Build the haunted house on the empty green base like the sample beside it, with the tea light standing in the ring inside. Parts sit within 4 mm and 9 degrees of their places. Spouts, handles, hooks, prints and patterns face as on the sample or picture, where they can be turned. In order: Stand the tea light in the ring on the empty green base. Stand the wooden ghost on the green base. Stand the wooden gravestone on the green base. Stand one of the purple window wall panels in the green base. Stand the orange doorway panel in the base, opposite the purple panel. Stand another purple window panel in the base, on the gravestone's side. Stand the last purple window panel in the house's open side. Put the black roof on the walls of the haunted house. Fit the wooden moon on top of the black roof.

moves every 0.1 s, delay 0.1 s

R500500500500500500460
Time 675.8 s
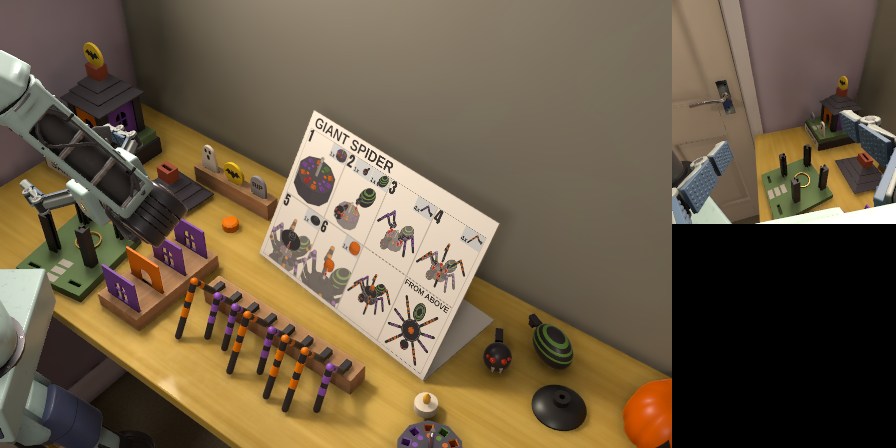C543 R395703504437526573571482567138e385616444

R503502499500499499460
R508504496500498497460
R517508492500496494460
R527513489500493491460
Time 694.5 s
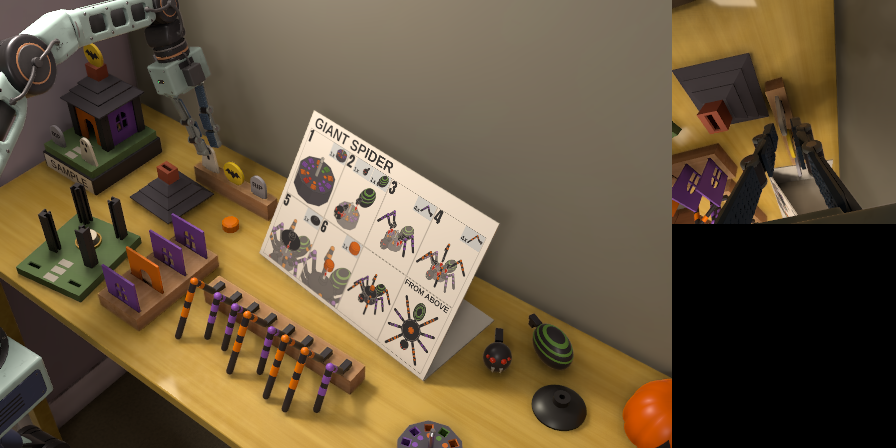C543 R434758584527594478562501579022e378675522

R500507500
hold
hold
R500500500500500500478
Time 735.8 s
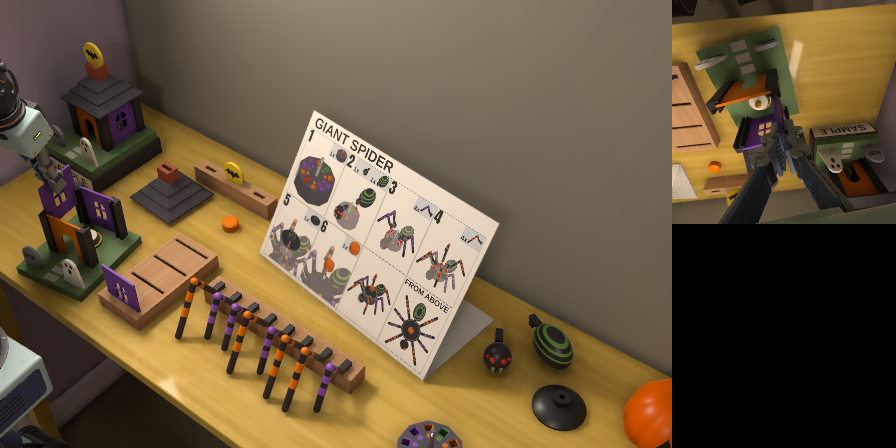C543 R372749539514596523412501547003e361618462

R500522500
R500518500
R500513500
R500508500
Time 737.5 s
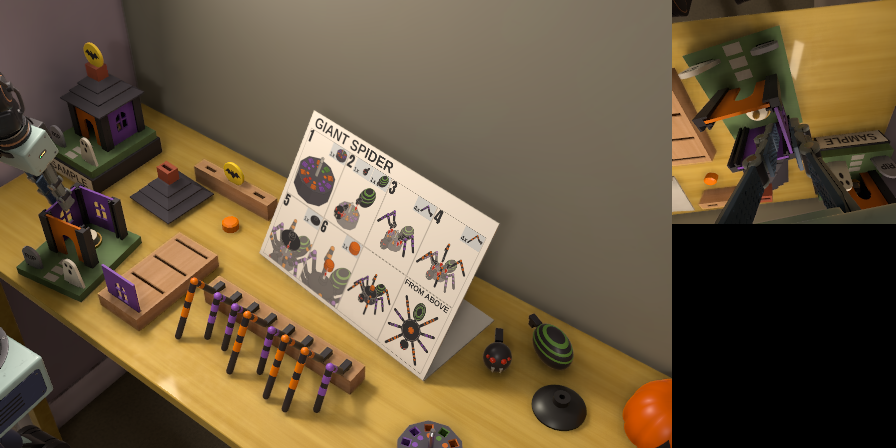C543 R372751539515596523414501550018e360618464

R503483497500515500500
R505487494500518500500
R508490491500519500500
R511493487500519500500
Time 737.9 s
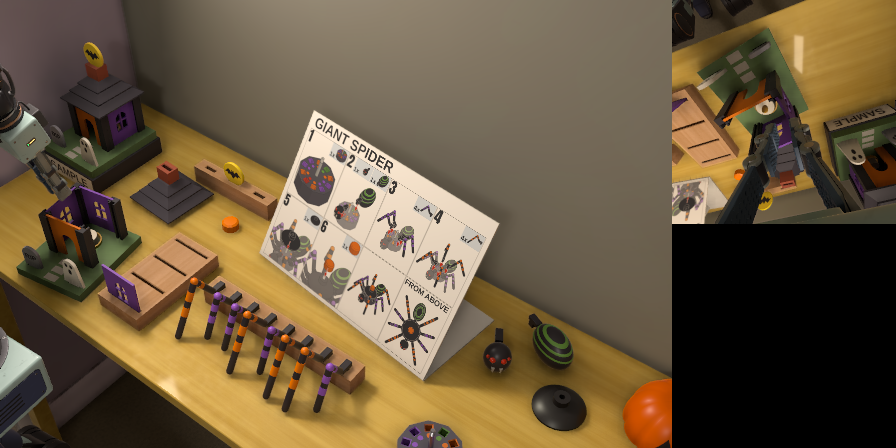C543 R374745536520596519429501571018e360617459

R515497482500519500500
R517500479500518500500
R518500477500518500500
R518500477500519500500
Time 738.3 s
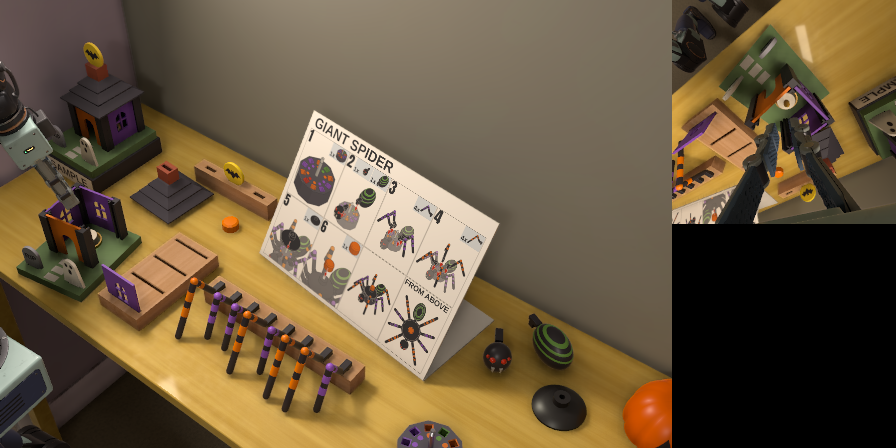C543 R382744526525596512456500590018e361616455

R518500477500519500500
R518500477500519500500
R518500477499519500500
R518500477499518499500
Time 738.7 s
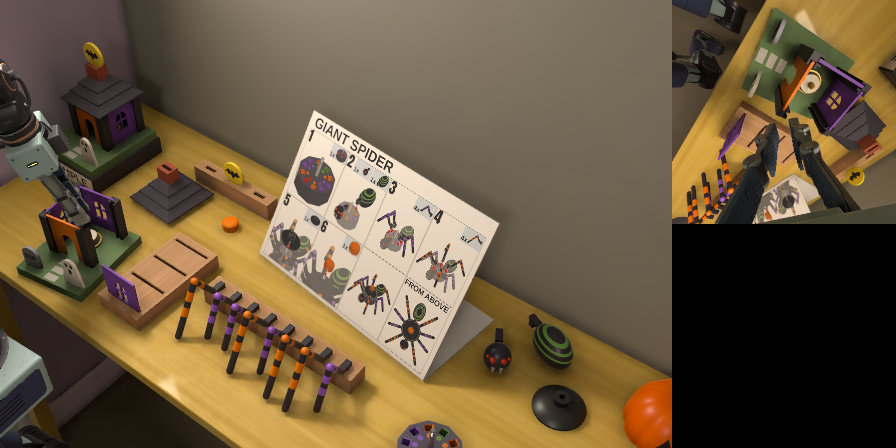C543 R390744516527596504484500599018e362615451

R518501476500519499500
R519500476500519500500
R519500477500519500500
R518501477500519500500
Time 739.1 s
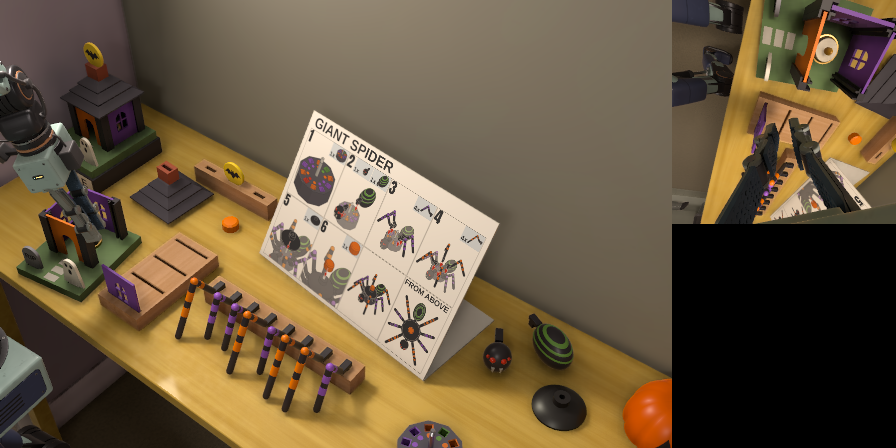C543 R398744505527596496513500599018e364615447

R518500478500519500500
R515501481499518500500
R512505484499518499500
R508508490500518499500
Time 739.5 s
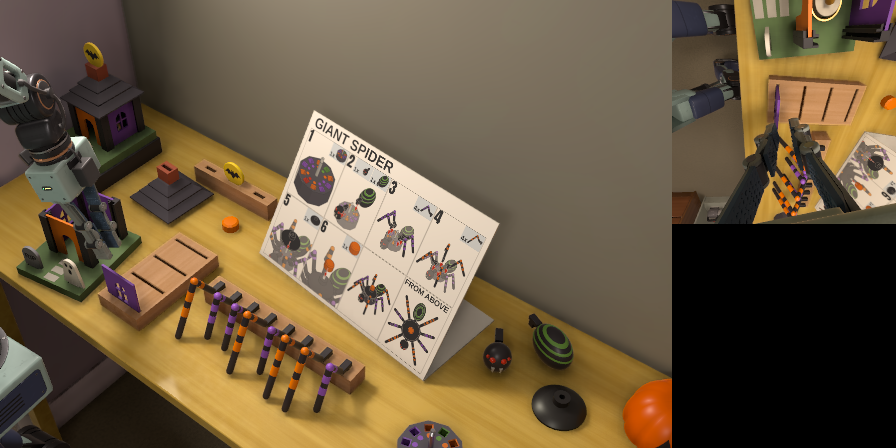C543 R404745498526596489537500593018e365615447

R506511493500519500500
R503511497500517500500
R501509499500513500500
R500506499500507500500
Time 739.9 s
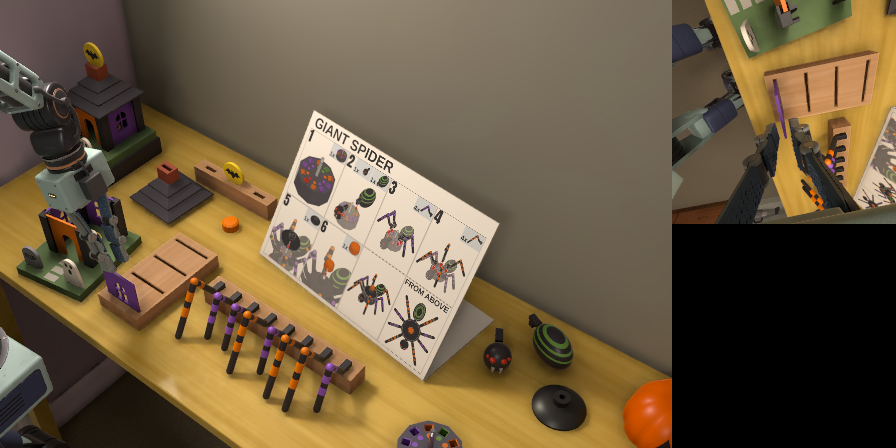C543 R406750496522596483560500580018e365616455

R500502499500503500500
hold
R500500500
hold
R500502500500499500500
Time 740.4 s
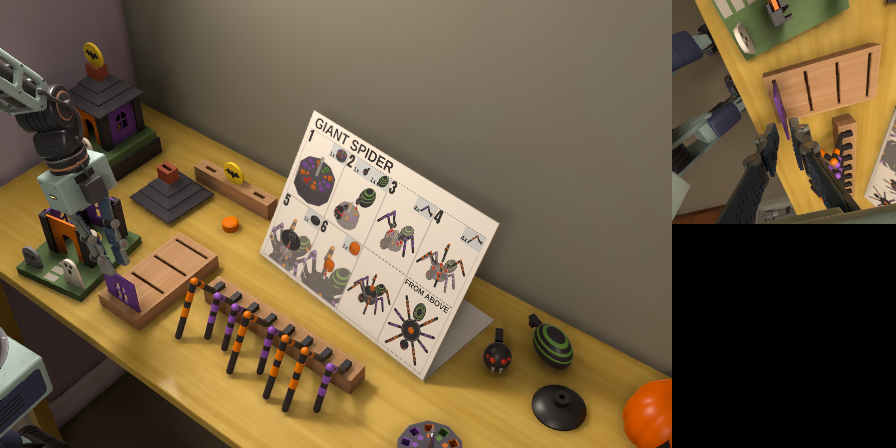C543 R406750496522596483561500579018e365616456

R500506500
R501511500500499500500
R501517500
R500519499
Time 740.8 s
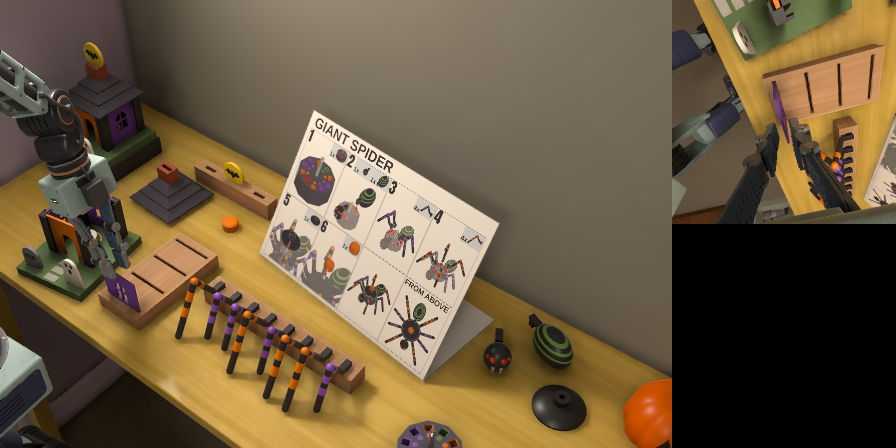C543 R406754496522596483560500580018e365617461

R500517500
R500512500
R500507500
R500503500
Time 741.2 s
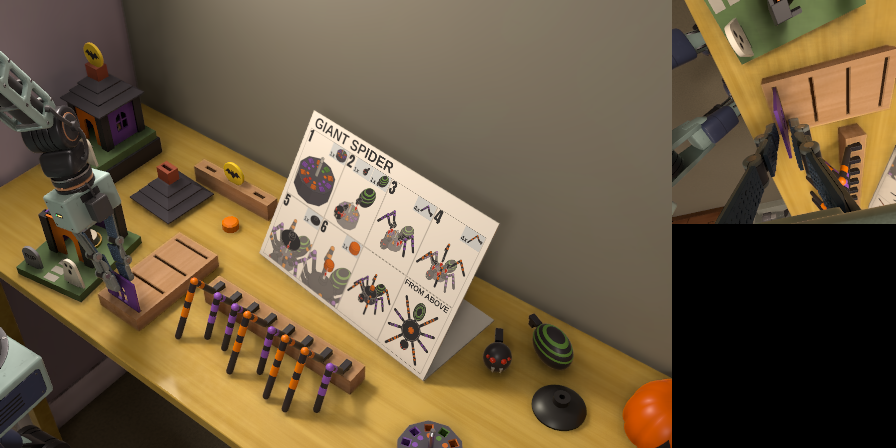C543 R406760495522596483560500580018e365619467

hold
R500501500
R500500500500500500482
hold
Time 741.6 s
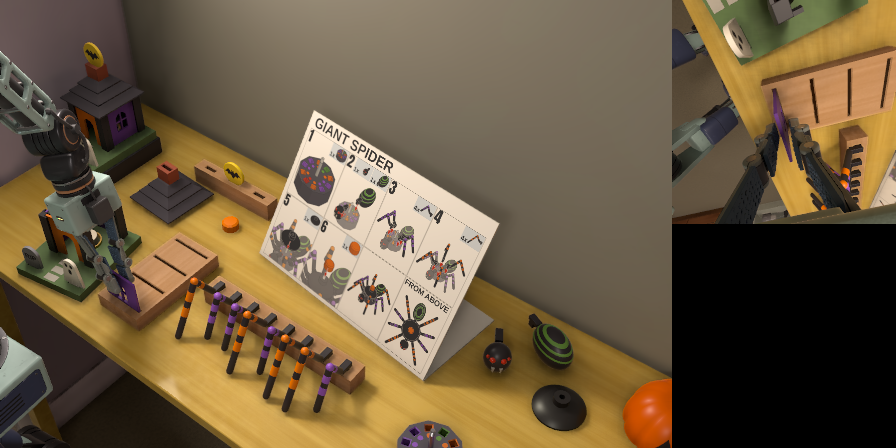C543 R406761495522596483560500580018e365619467

hold
hold
hold
hold
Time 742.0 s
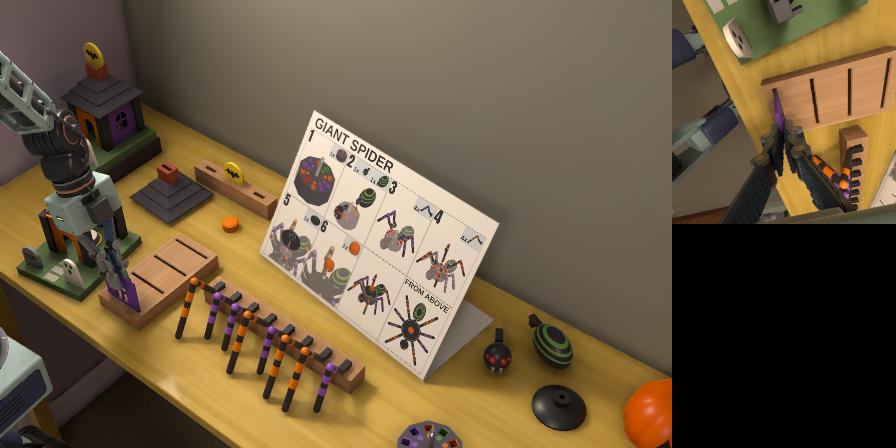C543 R406761495522596483560500580003e365619467

hold
hold
R500499501
R500494501
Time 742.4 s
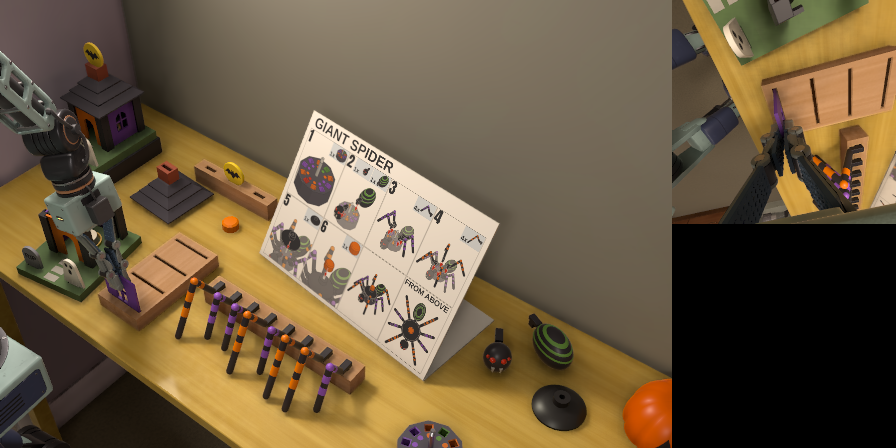C543 R406761495522596483560501580003e365619467

R500488500500499499500
R500483500
R500479501500498500500
R500474502500493500500
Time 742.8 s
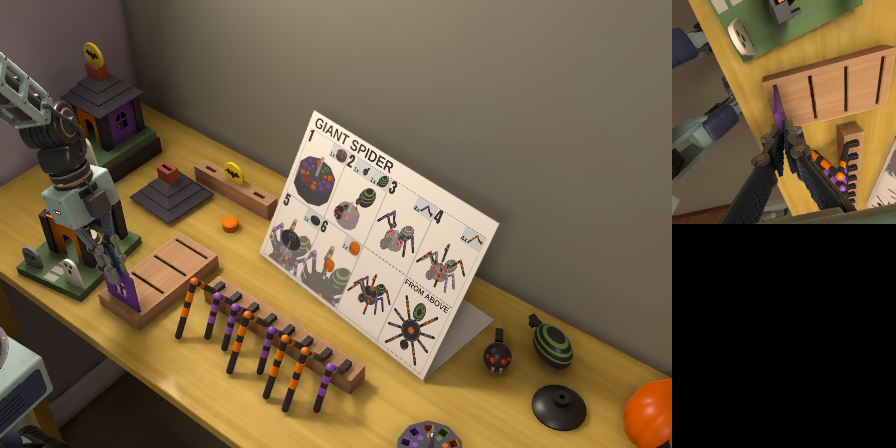C543 R406755495522596483560500580003e365617460

R499471503500488500500
R497472505500485500500
R496475508499484500500
R496478510499482500500
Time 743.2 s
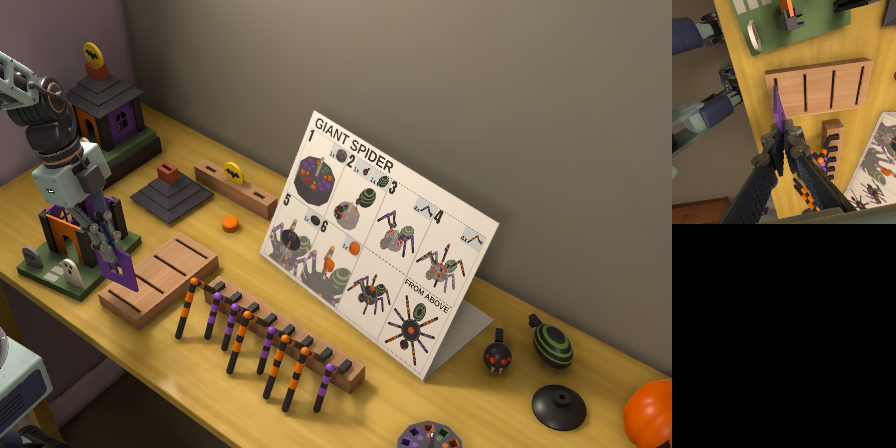C543 R405743497525596488544500590003e365615445

R495482511500482500500
R495486512500482500500
R495489514500482500500
R494491515500482500500
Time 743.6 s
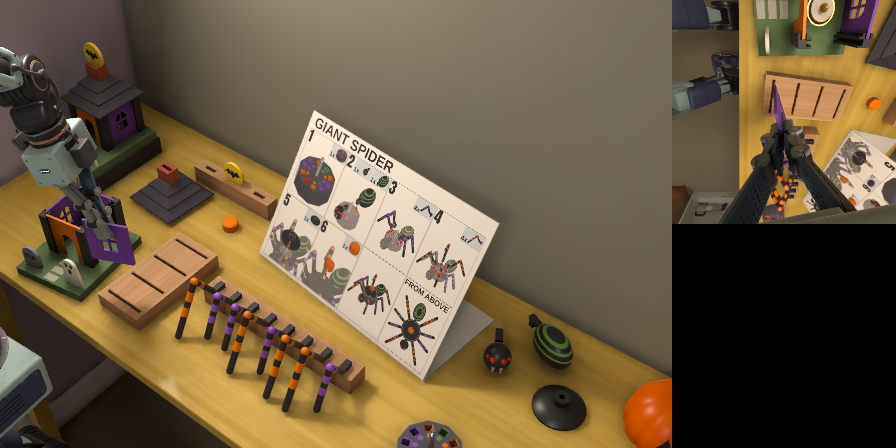C543 R403735503527596495517500599003e365614439

R493492515500482500500
R493494516500482500500
R493495516500482501500
R493497516500482501500
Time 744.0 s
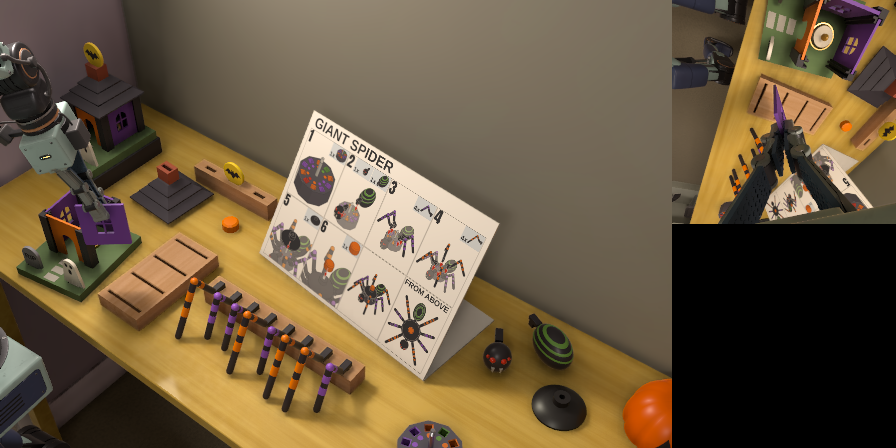C543 R400732510527596503486501599003e365614438

R493498517500482500500
R492499517500482500500
R492499517500482500500
R493499517501482500500
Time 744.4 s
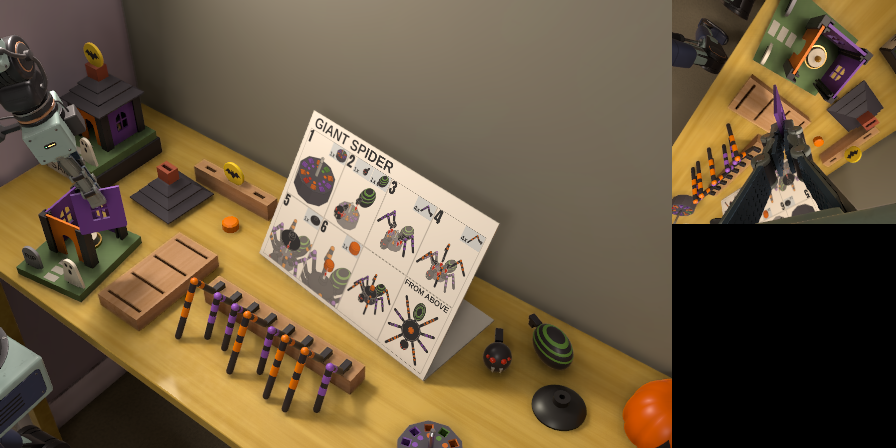C543 R396731518525596510459501591003e365614439

R492500517501482500500
R492500517500482500500
R493500517500481501500
R494501515500482501500
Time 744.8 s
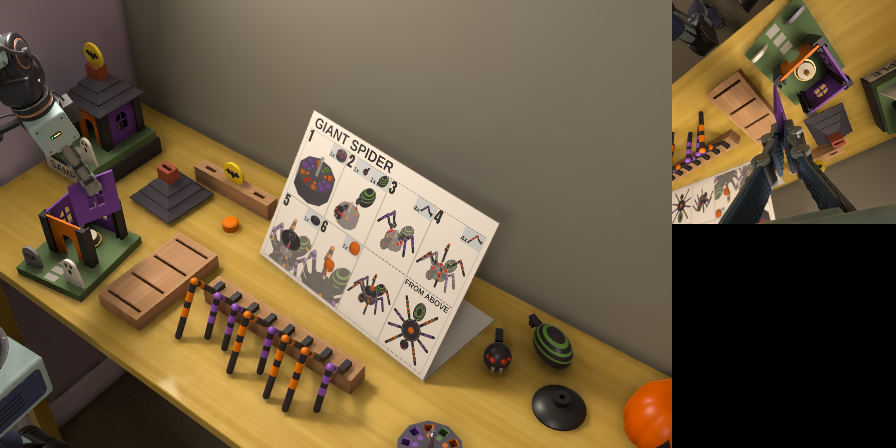C543 R393731525521596517435500576003e365614442

R495502511500482500500
R497503507501482500500
R499503502501482500500
R500503500500486500500
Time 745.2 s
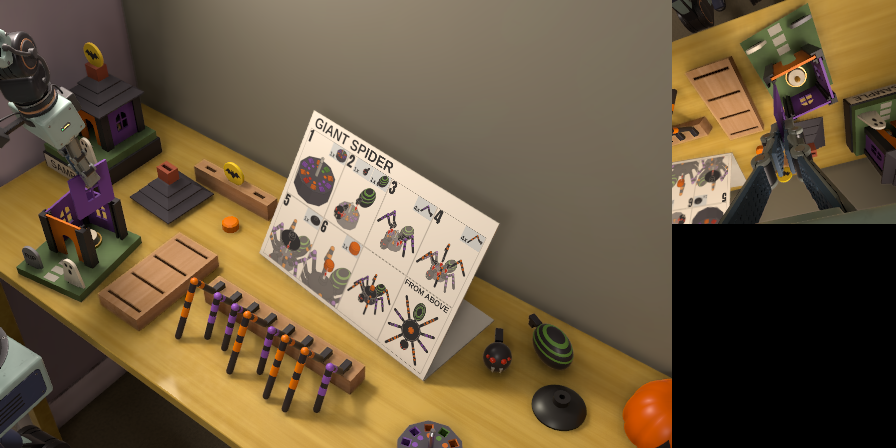C543 R391732529516596522419500559003e365614443

R500503500500490500500
R500502500500494500500
hold
hold
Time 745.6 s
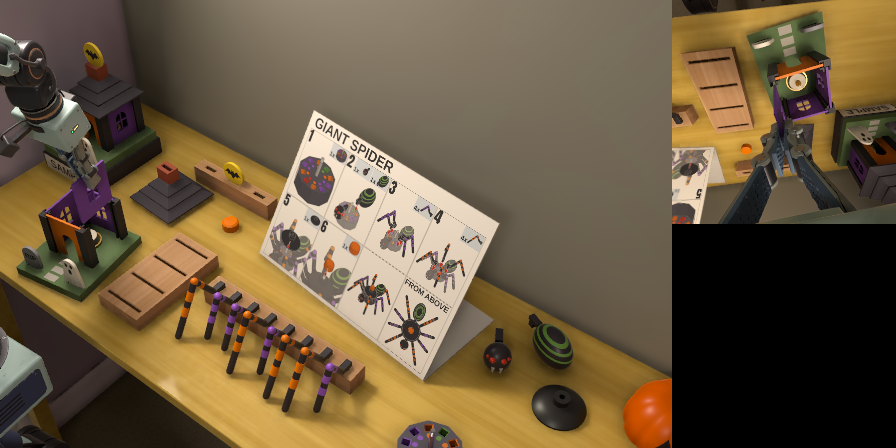C543 R392733529512596524412500547003e365614443

hold
R500503500
R500507500499500499500
R500509501
R500509501
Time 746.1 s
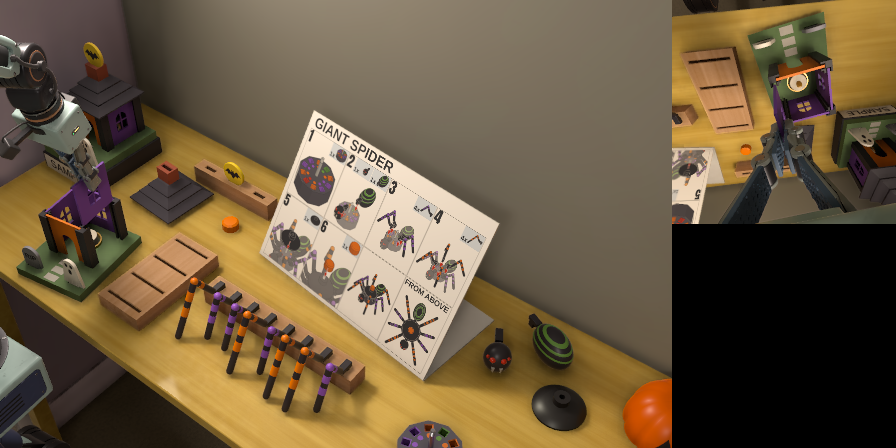C543 R392735529513596523412501547003e365615445

R500513499
R500518500
R500523500
R500524500500499500500
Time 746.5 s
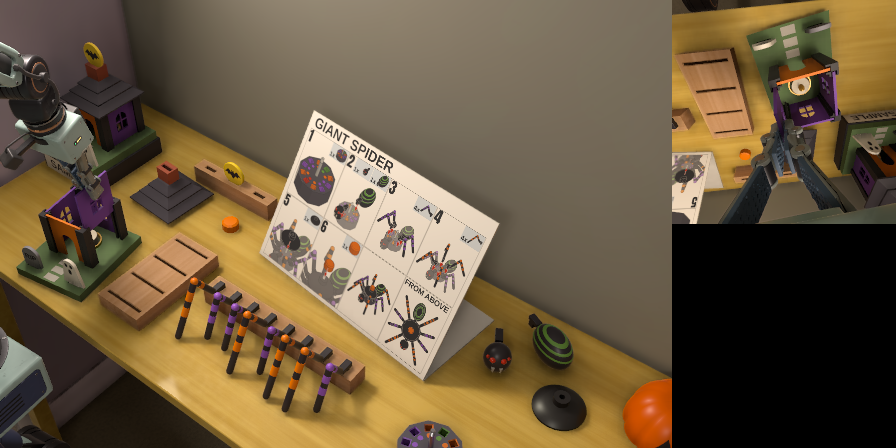C543 R392742529513596523412501547003e364615452

R500525500e494505523
R501525500e493506524
R500522500e496505522
R500518500
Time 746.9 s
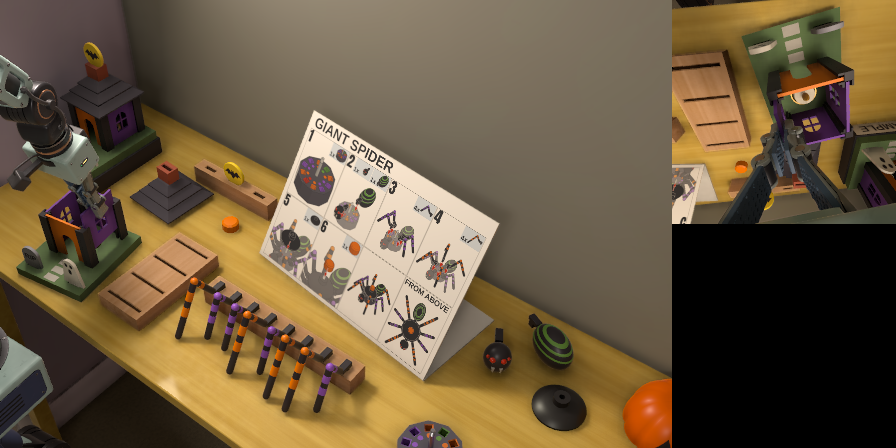C543 R392753529513596523412501547003e362618462

R500512500
R500508500
hold
hold
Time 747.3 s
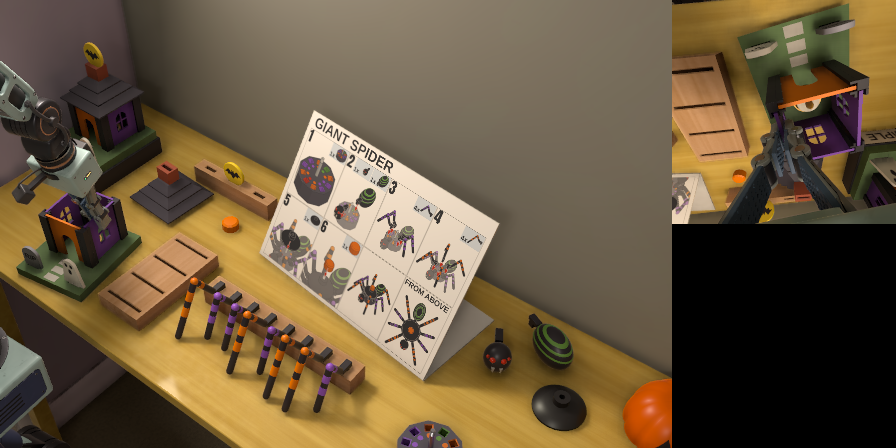C543 R392758529513596523412501547003e362619466

hold
R500502500
R500503500
R500500500
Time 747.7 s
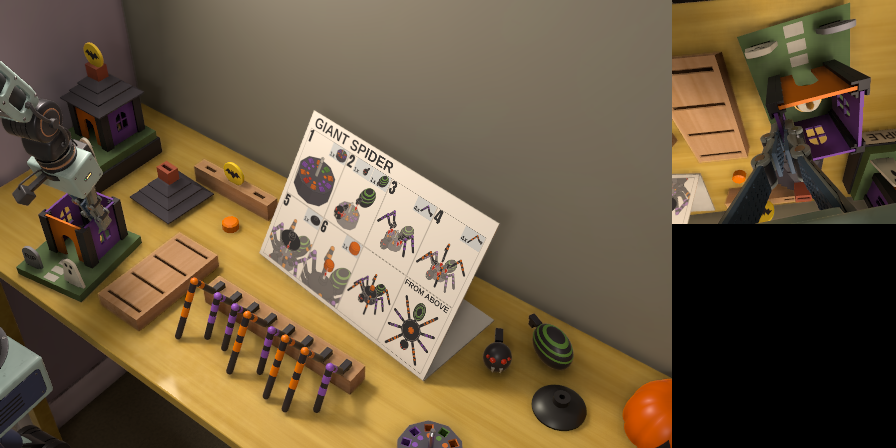C543 R392758529513596523411501547003e362619466

hold
hold
hold
hold
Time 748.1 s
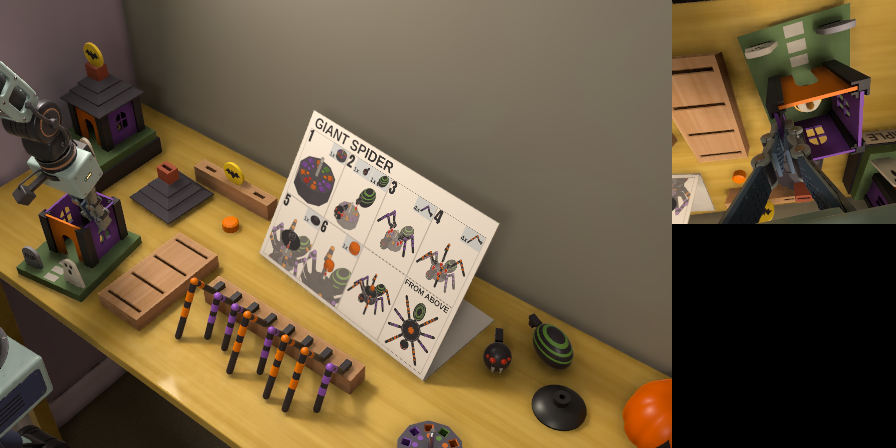C543 R392758529513596523412501547003e362619466

hold
hold
R500500500500500500512
hold
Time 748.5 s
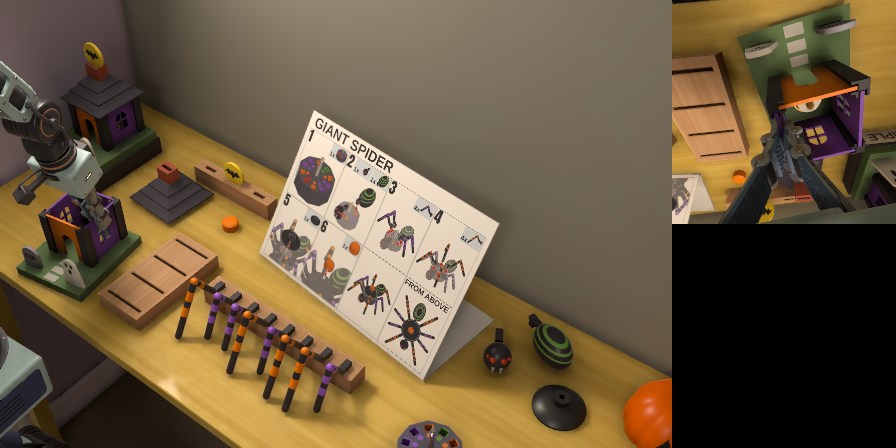C543 R392758529513596523412501547006e362619466

hold
hold
R500499500
R500494500
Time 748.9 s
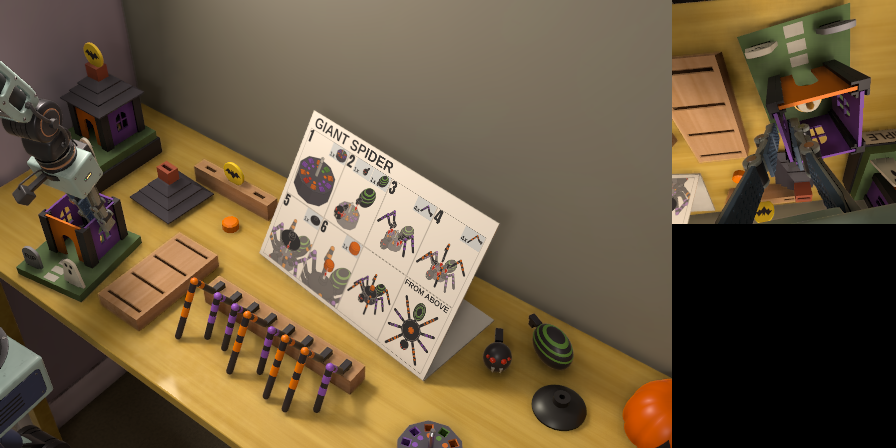C543 R392758529513596523412501547018e362619466

R500487500
R502476504500501500500
R506468510500502500534
R514476525501504500500
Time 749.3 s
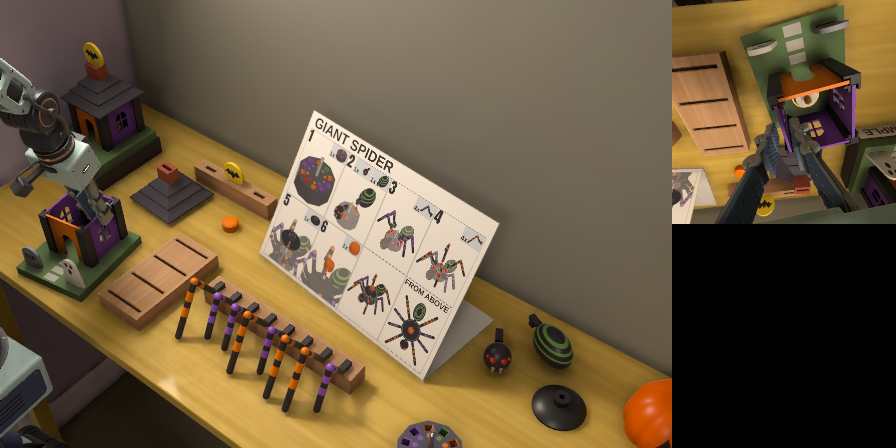C543 R393748531513596523412501548020e362617458

R522491539501507499500
R527500548501508499500
R527501547501508499500
R527500547502508499500
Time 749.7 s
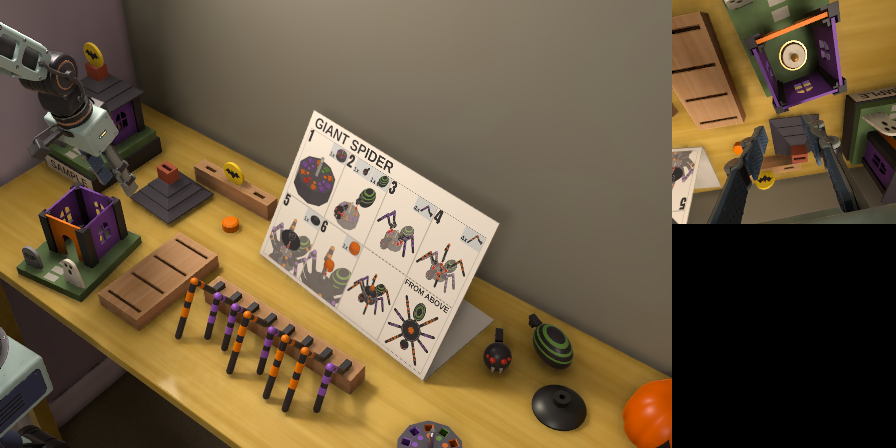C543 R404746550517596522418501558052e362622474

R525501546502508499500
R523506540502507499500
R519513533502506499500
R511516520
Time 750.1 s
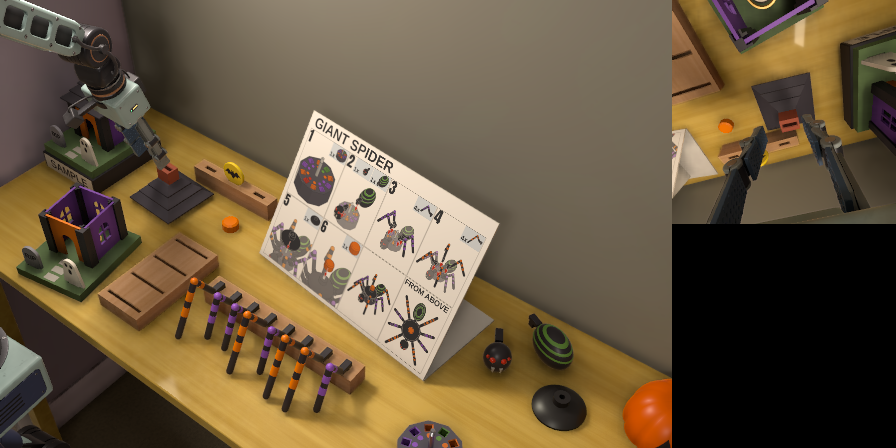C543 R413748566520596522424501565052e364631490

R504515508
R501508500
hold
hold
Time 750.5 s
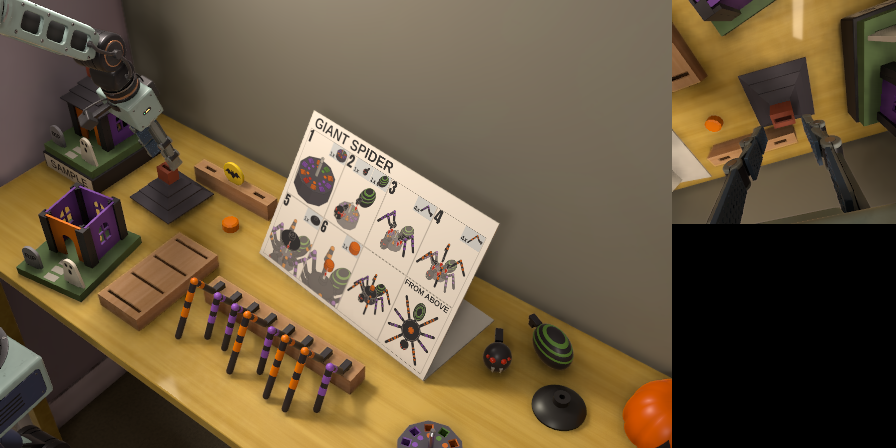C543 R415753569521595522425500567052e364633493

hold
R500506501
R499512501
R499517501
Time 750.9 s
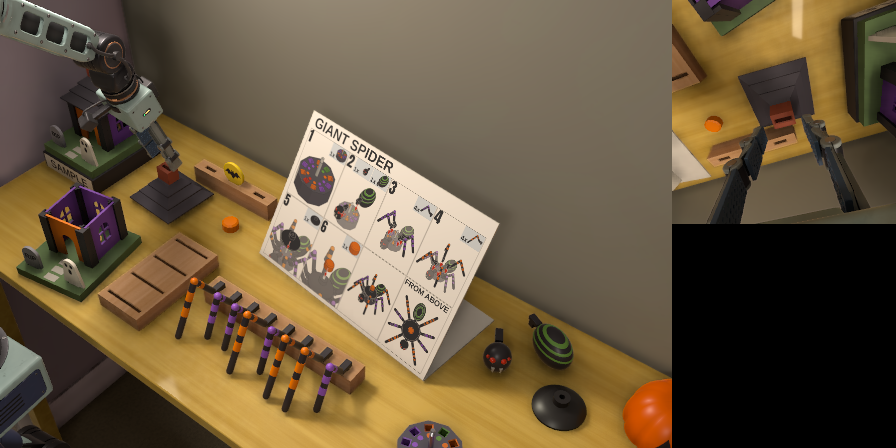C543 R415754569521595523425500566052e365634494

R500518501
R500514500501500500500
R500508500
R500503500
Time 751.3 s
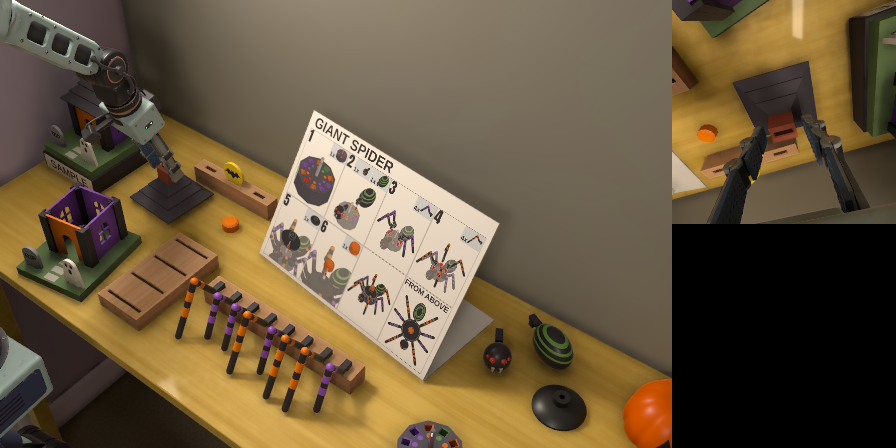C543 R414761570521595523425500567052e366636497

hold
hold
R500500499500500500474
hold
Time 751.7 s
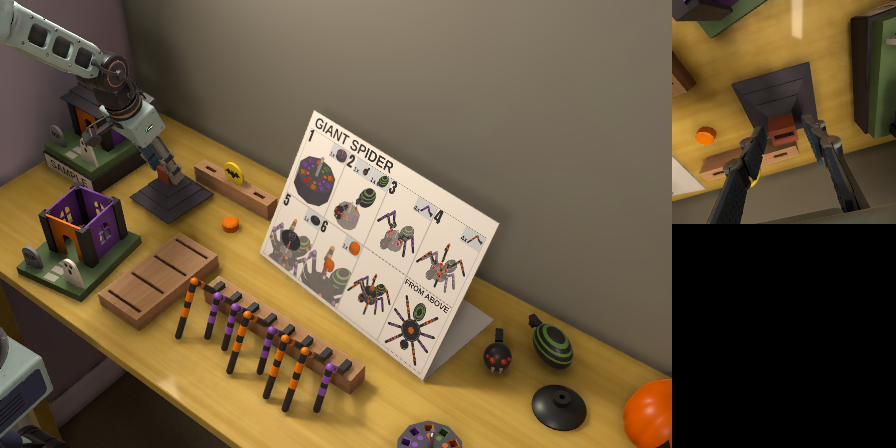C543 R414761570521595523425500567052e366636497

R500500500
hold
hold
hold
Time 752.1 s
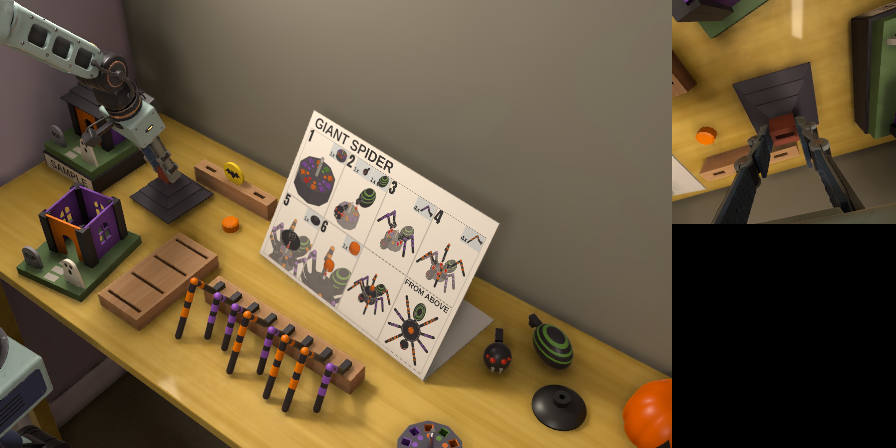C543 R414761570521595523425500567033e366636497

R500499500
R500493500
R500485500
R500472500
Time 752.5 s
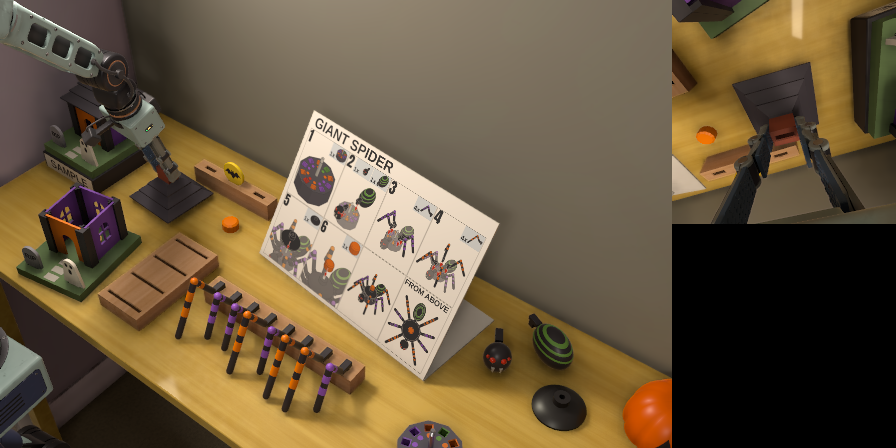C543 R414758570521595524425500566033e365635495

R499460498
R494453494500499500500
R489451488500498500500e489479468
R480459478499496500500
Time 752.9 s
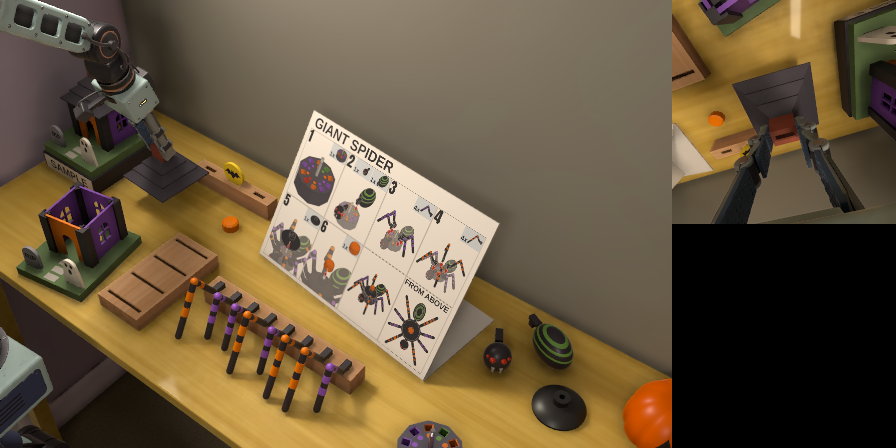C543 R413742568520595524425500566033e362627484

R473469470499494500500
R468482464499494500500
R465492461499493500500
R463498461499493500500
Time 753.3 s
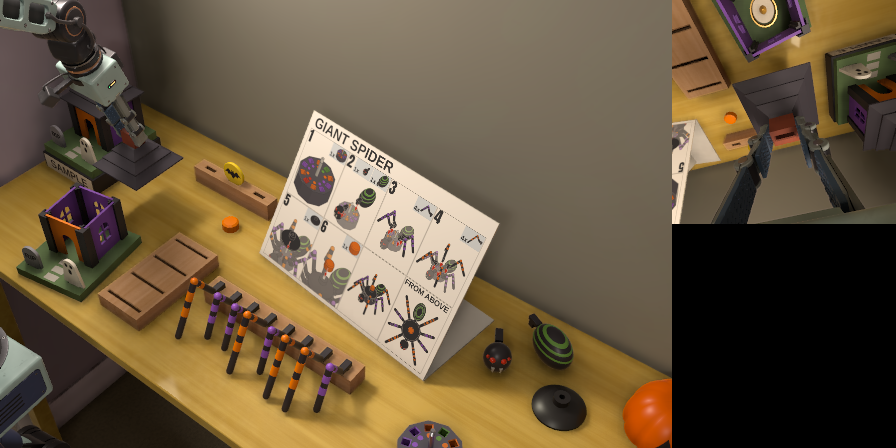C543 R398730552518595526418500557033e360618463

R464500461499493501500
R467501463499493501500
R471502468499494500500
R480505479
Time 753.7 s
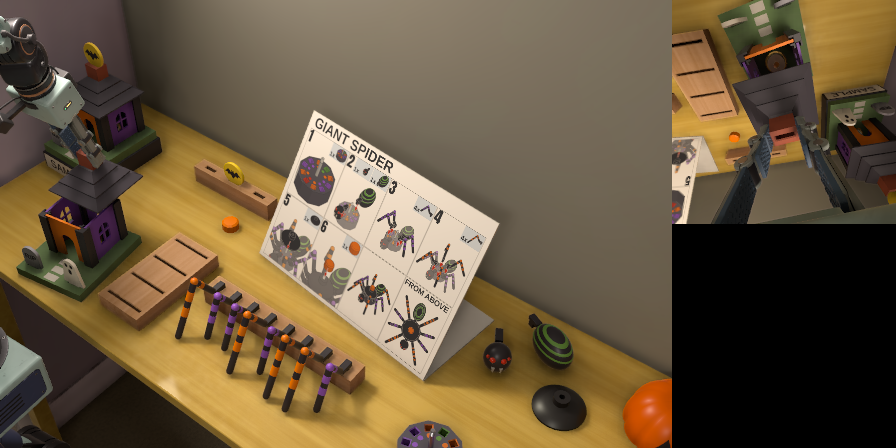C543 R385730537516595527413500550033e364614444

R490507490499498501500
R496505497499499501500
hold
R500500500
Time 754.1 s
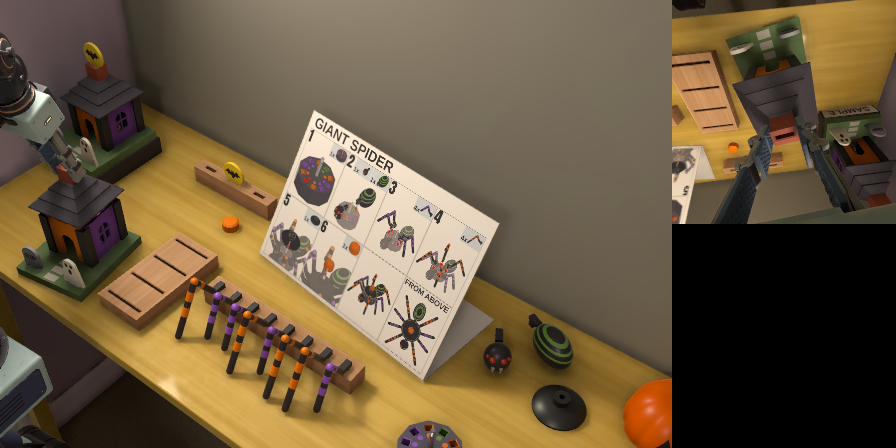C543 R381732533515595527412500548033e365614443

hold
hold
R500502500
R500504500501500500500
R501505500
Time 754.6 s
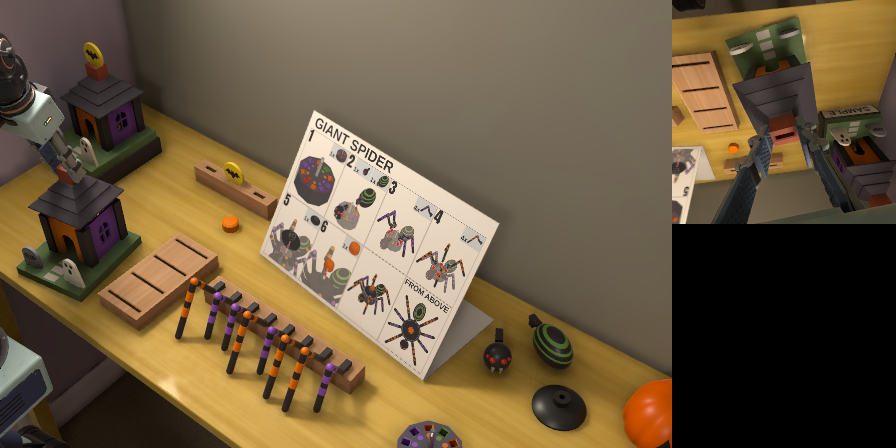C543 R381732533515595527412500548033e365614443

R501505500
R500505500
R500505500
R500505500
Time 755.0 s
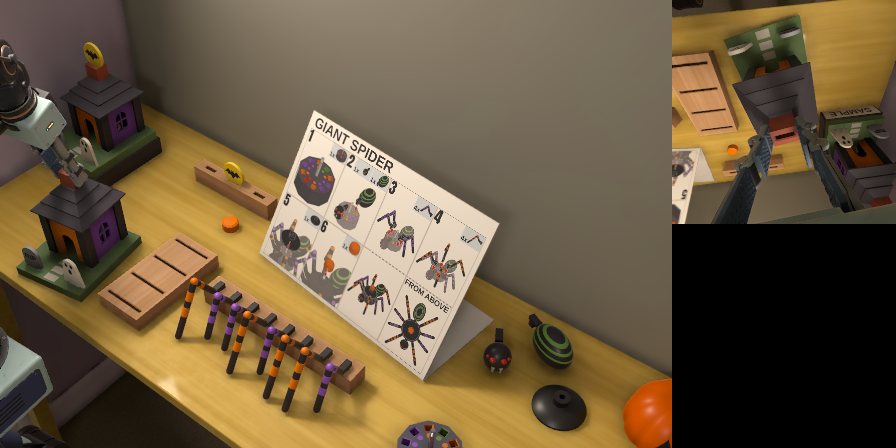C543 R382735533515595528412500548033e364615445

R500504500
R500504500
R500504500
hold
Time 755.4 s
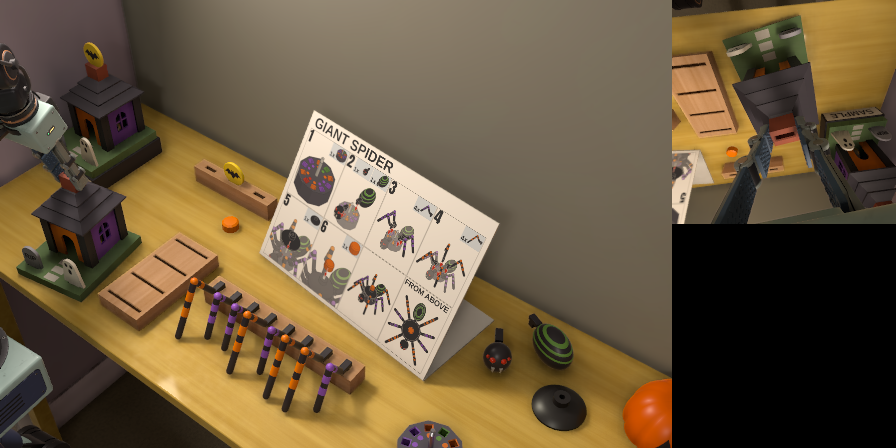C543 R382737533515595528412500548033e363615446

hold
hold
R500501500500499500515
hold
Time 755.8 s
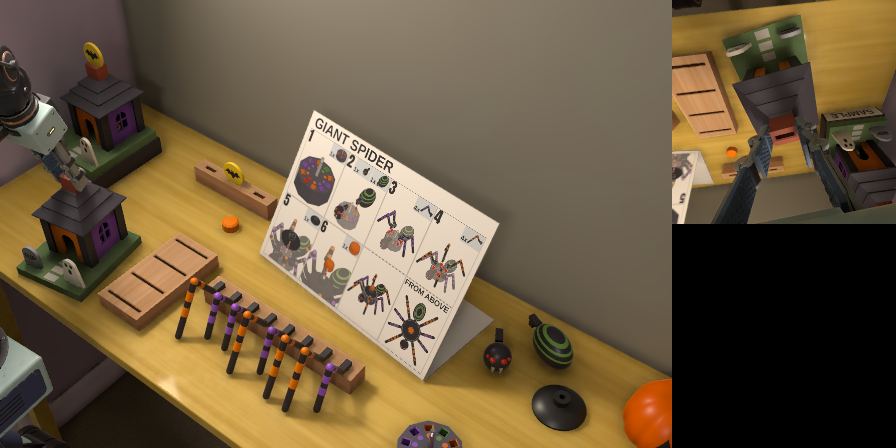C543 R382737533515595528412500547034e363615446

R500501500500500500500
hold
R500498500
R500493500
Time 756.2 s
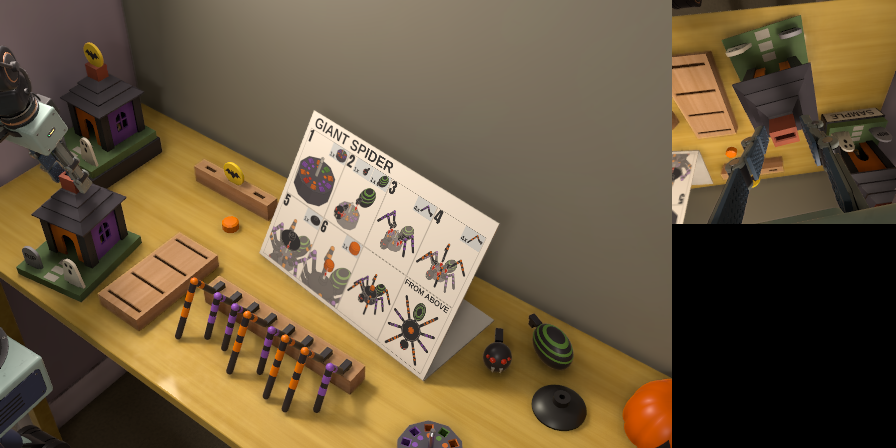C543 R382737533515595528412500547048e363615446

R501488501500501500474
R506483504500504500500
R513481508500508500500
R521488512500513500500
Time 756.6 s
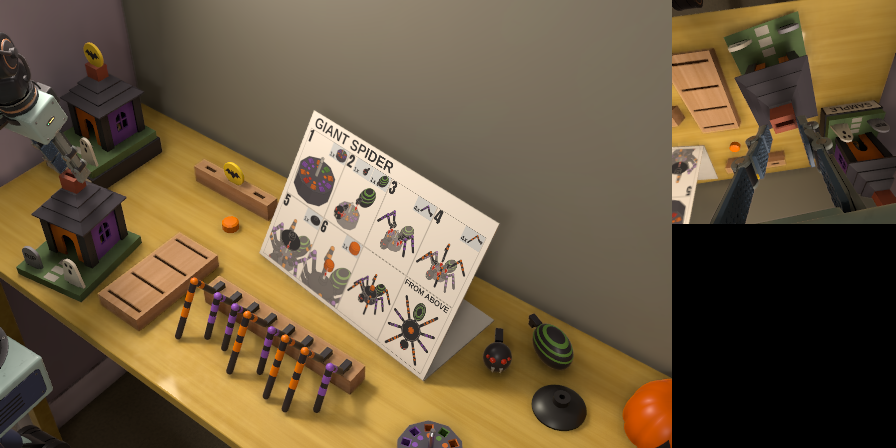C543 R385729536517595527416500555022e365614444

R527496516500517500500
R528500518500518499500
R528500518500518499500
R528500517500518500500
